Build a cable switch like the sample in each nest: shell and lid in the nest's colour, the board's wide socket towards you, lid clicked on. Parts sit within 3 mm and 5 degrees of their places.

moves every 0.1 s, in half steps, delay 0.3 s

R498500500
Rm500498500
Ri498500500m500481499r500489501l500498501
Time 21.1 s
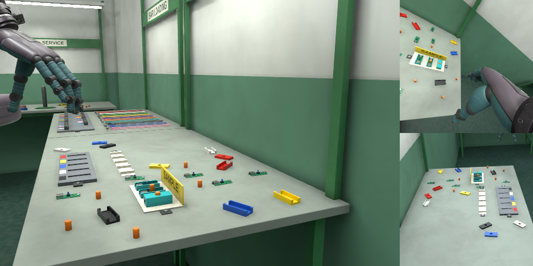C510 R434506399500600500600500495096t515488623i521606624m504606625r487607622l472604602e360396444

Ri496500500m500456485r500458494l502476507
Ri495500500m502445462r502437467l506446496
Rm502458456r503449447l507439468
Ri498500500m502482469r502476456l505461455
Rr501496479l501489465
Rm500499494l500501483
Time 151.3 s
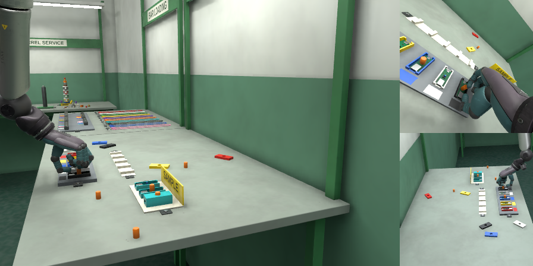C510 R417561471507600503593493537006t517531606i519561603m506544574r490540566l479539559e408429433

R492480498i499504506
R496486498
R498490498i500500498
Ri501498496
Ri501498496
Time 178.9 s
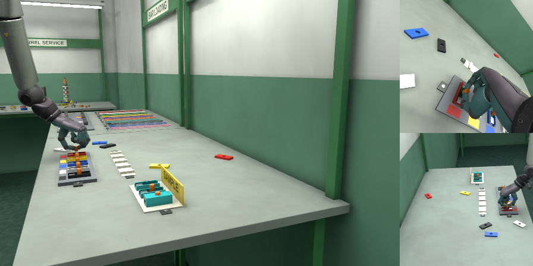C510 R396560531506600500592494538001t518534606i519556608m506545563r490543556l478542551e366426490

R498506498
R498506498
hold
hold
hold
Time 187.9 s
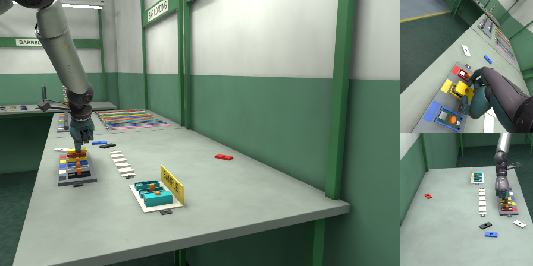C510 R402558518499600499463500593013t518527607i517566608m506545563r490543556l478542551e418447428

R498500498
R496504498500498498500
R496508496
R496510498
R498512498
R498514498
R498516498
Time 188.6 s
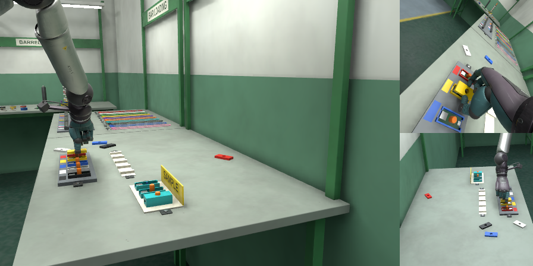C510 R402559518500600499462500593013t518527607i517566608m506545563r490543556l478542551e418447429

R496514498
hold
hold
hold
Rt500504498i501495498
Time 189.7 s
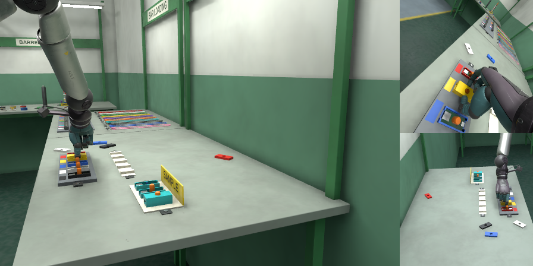C510 R402562518500600499462501593015t518526607i517567608m506545563r490543556l478542551e419449430

R496492498500598500500m500500506r500499504l501499505
R498494498500610498500m500500505
R502496496500616496500i500499500m500499505r500500502l501499504e389428652
R504494494500618496500r500500502
R504498492500614496500r500500502
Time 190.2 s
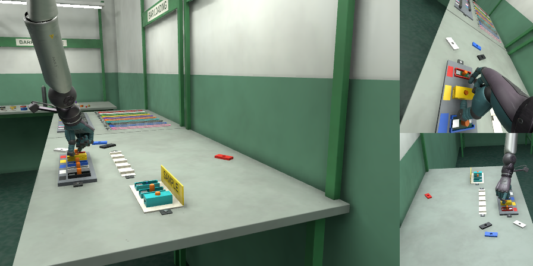C510 R401560518498600499510501600030t516516607i516578607m506544570r490540562l478540556e410434442

R500498494498600498500m500500501r500500502
R496502496498578498500r500500502
R496502496498548498500r500500502
hold
R498500498
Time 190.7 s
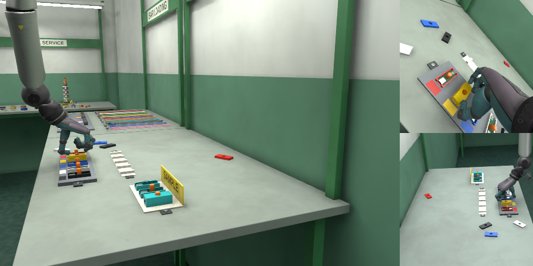C510 R402559517499600501576500564029t516516607i516577607m506543574r490540564l479539559e388424470

hold
R496498500500500500500
hold
R498500498
R498504498
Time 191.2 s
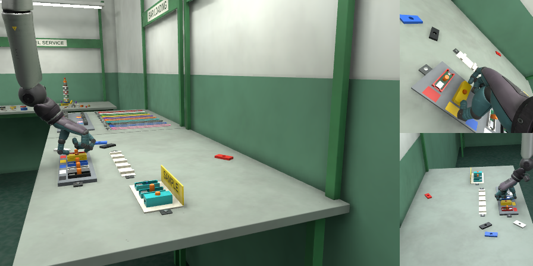C510 R402560517500600500588500547029t516516607i516577607m506543574r490540566l479539559e383424476

R498508498
R498512500500498500500
R498514498
R498518498
R498522498t501500500i500501501
R498522498t501500500
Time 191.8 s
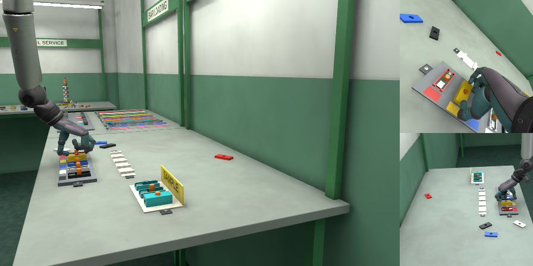C510 R402561517500600500588500547029t516516607i516577607m506543574r490540566l479539559e383425477

Ri500500502
R498522498500498500500
hold
Rt502498501
hold
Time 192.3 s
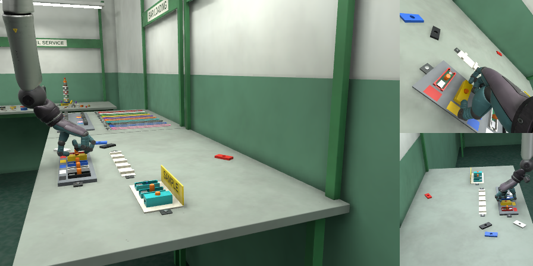C510 R401561517500600500588500547028t515517606i516578606m506543574r490540566l479539559e384425477

R500520498i500499503
R500508498
R498498498
R498488498
R496480500i499501502
R498472510500494500500t499500500i500501501
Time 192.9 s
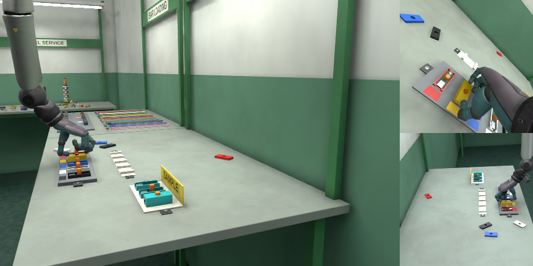C510 R402561517500600500588500548028t516517607i516577607m506543574r490540566l479539559e384425477

R497470530500484500500t499501500i500500499
R497478570500464500500i500500498
R494488612500444500500
R493496642500428500500
R493498656502422500500
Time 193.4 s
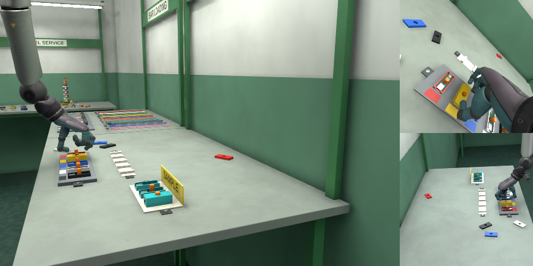C510 R401557519500600500586500551029t516516607i516577610m506543574r490540566l479539559e381421475

R493498660502418500500
R493496662502418500500
R493496662502418500500
R493500662502418500500
R493510652502420500500
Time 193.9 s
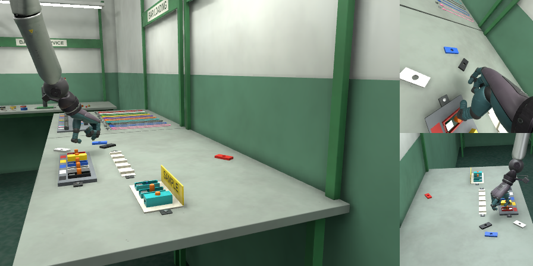C510 R400556549500600499550501587029t516517607i516577608m506543574r490540566l479539559e382427481

R495524634502428500500
R496538590502448500500
R497546544502470500500e511588530
R498534512502486500500
R498516502
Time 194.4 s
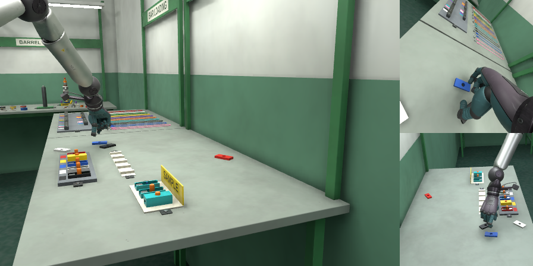C510 R399557584500600499490501600029t516517607i516577608m506543574r490540566l479539559e386447492

hold
hold
hold
R500512498t501506500i501494500
R500522498t501513499i501488500
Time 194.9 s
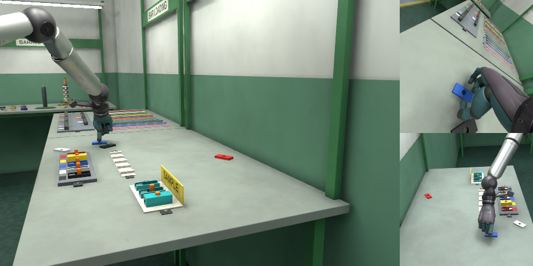C510 R399563590500600500476500597029t516517607i516577608m506543574r490540566l479539559e388458496

R500524498t500506499i500499499
R500516500t500503498i500498498m500500498r500500499l500500499
Rt501503500i501496500m499500500r500500501l500500501
Rt500496500i501495500m500500499r500500499l501500500
Rt500500499i501492499m500500498r500500498l500500498
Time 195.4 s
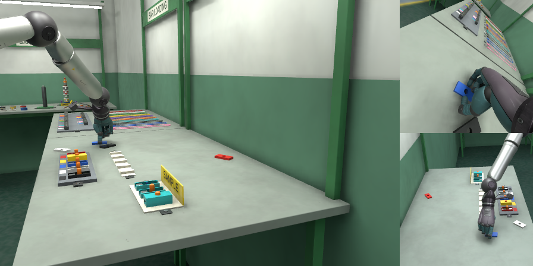C510 R399567590500600500476500597015t517526607i517569608m506543574r490540566l479539559e389461496

Rt500505498i501490497m500500497r500500497l501500497
Rt500508498i501491497m500500497r500500497
R498494498t501509498i502491497m500500497r500500497l501501497
R498474496t501509497m500500497r500500497
R498450488500498500500i502490496m500500497r500500497l500500498
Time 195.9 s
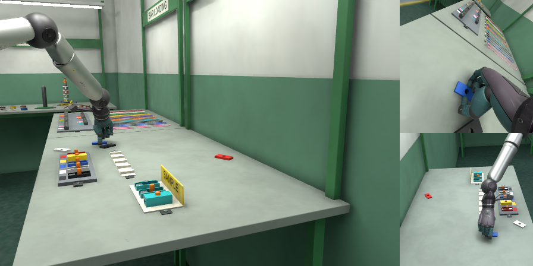C510 R399568590500600500476500597014t517525606i518564607m506543571r490540564l479539557e389462496

R503430452500496500500m500500497r500500497l500500498
R506428410500494500500
R511448368500494500500t500507497m500500497r500501497l500501498
R513472346500492502500t499506497i501491496l500501498
R515492334500492502500t499505497m500501498
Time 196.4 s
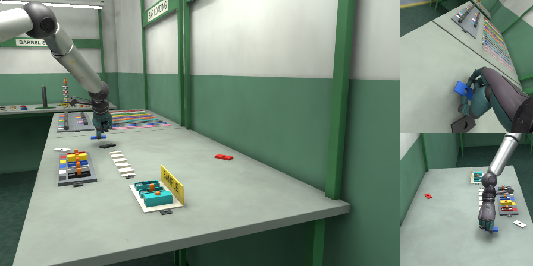C510 R399559586500600500475500597013t518527607i518565608m506543567r490540559l479540554e389456494

R515498332500492502500m500501498r500501499l500501499
R514500330498492500500i501492497e551464377
R514500330498492500500t499504498m500501499r499501499e541470375
R514498330498492502500r499501499e533474371
R514500332500492502500r499502499e527482367
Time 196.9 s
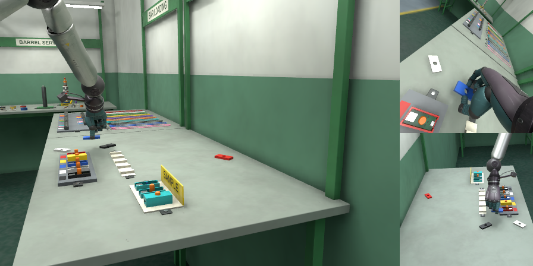C510 R403555551500600500470499595013t518527607i518565608m506544563r490541557l478541551e403440469

R513500338500492502500t500503498i501493497e519486370
R513502352e508488382
R508512392498496500500e508502416
R503522434498496500500t499502498e511516454
R501522472e510516484
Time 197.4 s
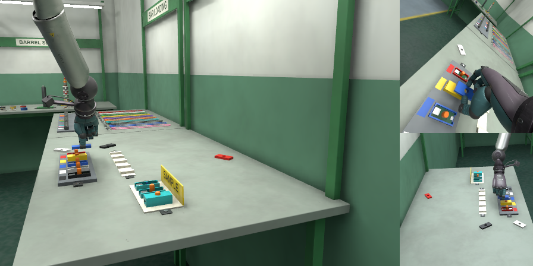C510 R406555515499600500464499593013t517527607i518565608m506545562r489543556l478542551e411434439

R500512488
hold
Rt500504498i501492496
hold
hold
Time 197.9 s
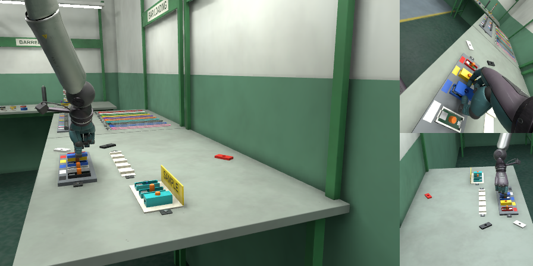C510 R408558503499600500463500593013t517526607i518565608m506545562r489543556l478542551e413436427

R498500500502502502500
R498504500504502502500
R498508498504502502500
R500510498
R498512498
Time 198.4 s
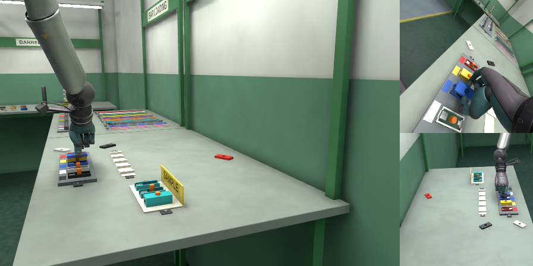C510 R408558503499600500463500593013t517526607i517565608m506545562r489543556l478542551e413436427

R498514498
R498516498
R498514498
R498508500
hold
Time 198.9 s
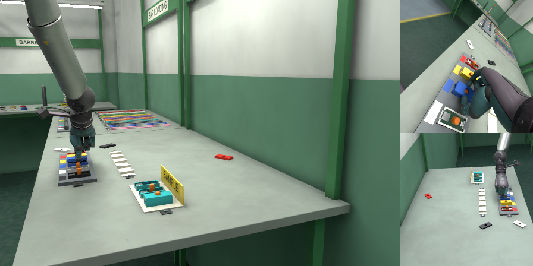C510 R407561503498600501464498593013t517526607i517565608m506545562r489543556l478542551e415439425

Rt499505498i502491496
hold
hold
R498500498t500503499i501495498
R498498498t501500500i499500500
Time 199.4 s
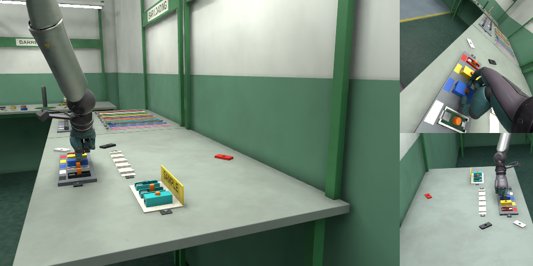C510 R408563503498600501464498593013t517526607i518565608m506545562r489543556l478542551e415441426

R498496498t500498500i499502500
R498492498500504500500t500495501i499504500
R496484498498522498500t499490501i499511499m500499503r500499502l500499501
R496478496498546496500t498490500i499511499m500499506r501497503l500499503
R496482496498574496500t498495499i499507499r500499505l500499503
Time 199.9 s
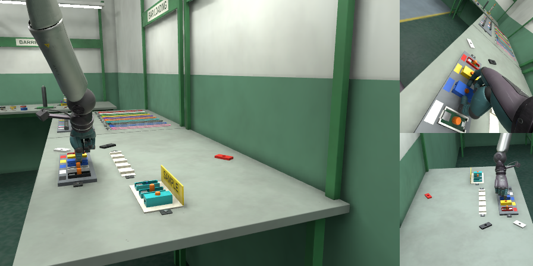C510 R408562503498600501464498593016t518525607i517567608m506545562r489543556l478542551e415441426

R498490494498596498500t499499499m500500506r500499503l501499506
R498498494500610500500m500500506r500501505e517538462
R498500494500614500500r500499505l501499504e526556477
R498498494500616500500
R498498496498612498500m500500501r500499503e531562537
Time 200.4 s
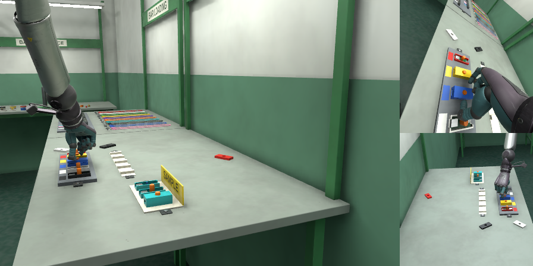C510 R407559503500600500511500599029t516516607i516577607m506544570r490541561l478540556e414438421

R496500496498596498500l500500501
R496502496498576498500
R498500498500548498500
hold
hold
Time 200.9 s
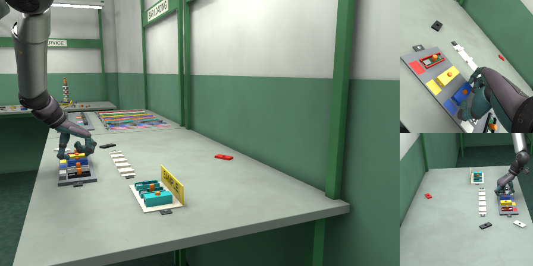C510 R407560502499600500580501559029t516516607i516577607m506544574r490540566l479539559e420450423

R498500498
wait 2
R498502500
R498508500
R498512498500496500500
R498514498500494500500
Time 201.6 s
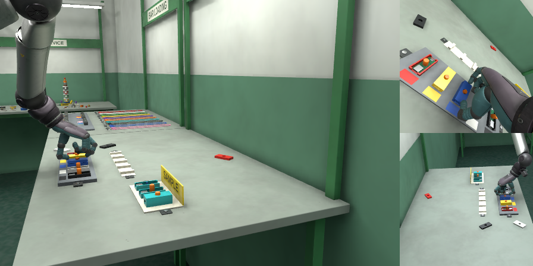C510 R407560502500600500589500547029t516516607i516577607m506544574r490540566l479539560e421453428

R498518496i500500501e506520496
R498524496t501500500
Ri500500502
Ri500499502
hold
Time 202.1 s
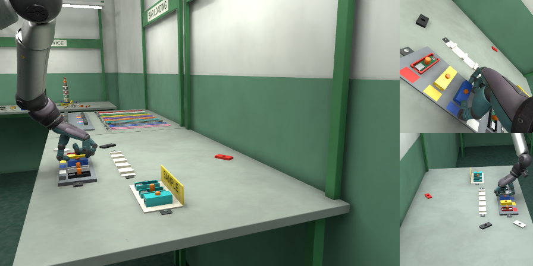C510 R407561502500600500587500549029t515517607i516577606m506544574r490540566l479539560e421454428

hold
R500510498i500498503
R500496500t502498501
R500488500
R498480500
R492472508500496500500t499500500
R484468520500492500500t499501500i500501499
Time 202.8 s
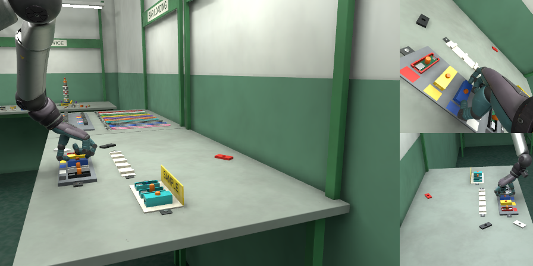C510 R407561502500600500587500549029t516517607i516577608m506544574r490540566l479539560e421454428

R463476551500482500500i500501498e497494538
R444488583500474500500e501510570
R430496611500466500500e498520596
R421498622502462500500e492520606
R417498626502460500500e484522610
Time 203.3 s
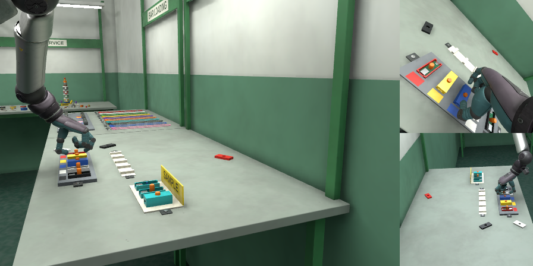C510 R405556506500600500585500553029t516516607i516577608m506544574r490540566l479539560e420450430

R415498626502460500500e478522608
R415500626500460500500e472524607
R417502624500460500500e468524601
R424512614502462500500e468530591
R434526599502466500500e470538579
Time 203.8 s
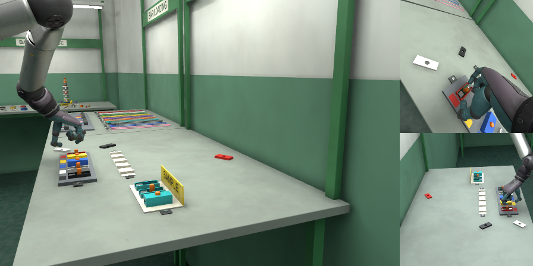C510 R388556533500600500567500575029t516516607i516577607m506544574r490540566l479539560e417454453

R457538563502476500500e481542556
R477544532502486500500e491538532
R494532508e500528512
Re502518504
hold
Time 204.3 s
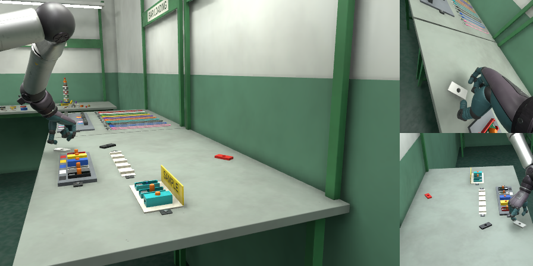C510 R373560557500600499544501590029t516516607i516577607m506544574r490540566l479539560e411461472

hold
hold
hold
hold
hold
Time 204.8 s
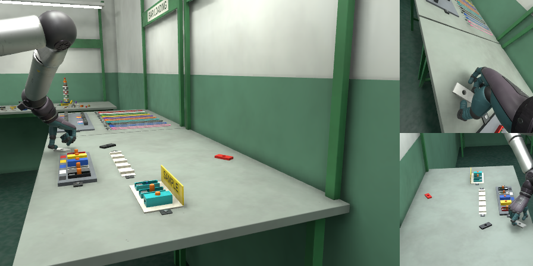C510 R372564558500600500542500591029t516516607i516577607m506544574r490540566l479539560e411465474

R500498496
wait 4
R498510500t501513499i501488500
R498522500500498500500
R498524498t501508499i501494500
R498516498t500500499i500501499r500500499l500500499
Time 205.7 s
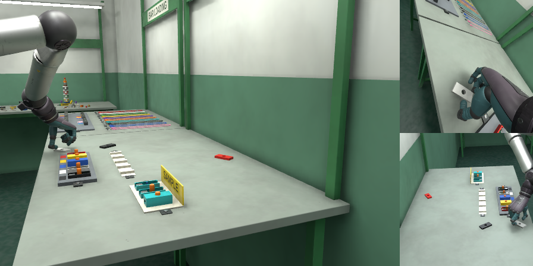C510 R372564558500600500542500591029t516517607i516577607m506544574r490540566l479539560e411465473

Rt501501499i501498498m500500497r500500497l500500497
Rt501505499i501493497l501500497
Rt501506500i501492498m500500497r500500497
Rm500500497r500500497l501501498
Rt501506501i501493498m500500497l501500498
